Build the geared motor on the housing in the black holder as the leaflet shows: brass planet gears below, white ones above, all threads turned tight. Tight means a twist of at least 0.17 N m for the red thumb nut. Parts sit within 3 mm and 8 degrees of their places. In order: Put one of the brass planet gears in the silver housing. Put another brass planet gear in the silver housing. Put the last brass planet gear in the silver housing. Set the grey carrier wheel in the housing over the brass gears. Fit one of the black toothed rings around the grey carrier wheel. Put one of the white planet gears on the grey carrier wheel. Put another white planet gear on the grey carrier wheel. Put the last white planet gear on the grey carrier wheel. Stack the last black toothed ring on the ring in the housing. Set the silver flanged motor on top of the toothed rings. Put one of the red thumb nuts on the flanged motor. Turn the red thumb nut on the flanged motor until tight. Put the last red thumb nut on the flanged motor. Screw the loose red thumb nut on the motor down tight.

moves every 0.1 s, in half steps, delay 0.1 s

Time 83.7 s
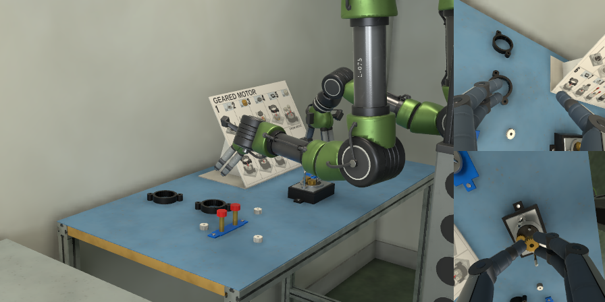C516 R568631711501600498559498420009t500487645i512514647m488514647e647589649 L504623677463567565552457574079t500549645i512453647m488452647e573589563

hold
R501498498
hold
hold
L503500499
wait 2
L503498499
hold
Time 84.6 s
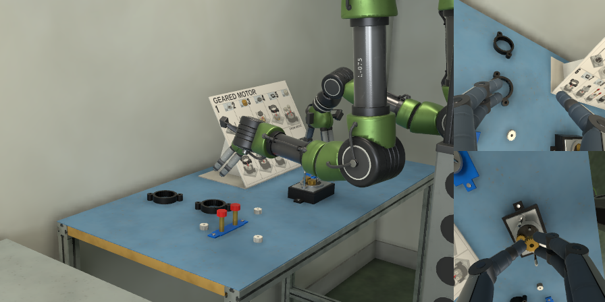C516 R568631711501600498559498420009t500487645i512514647m488514647e647589649 L503623677462566565551457574079t500549645i512453647m488452647e573589563

hold
R503526499
R502552501498498499500
R502568501
R502562501
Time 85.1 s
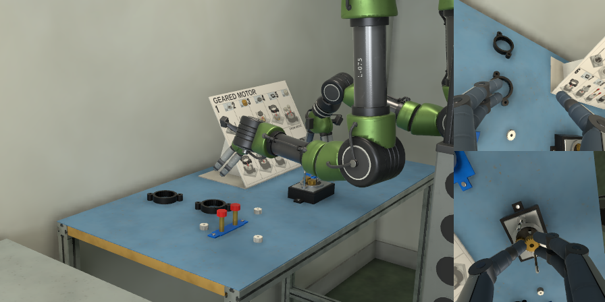C516 R568636711502600498560497420009t500487645i512514647m488514647e647589648 L503623677462566565552457574079t500549645i512453647m488452647e573589563

R503546499
R503530499
R501518498
R501512498
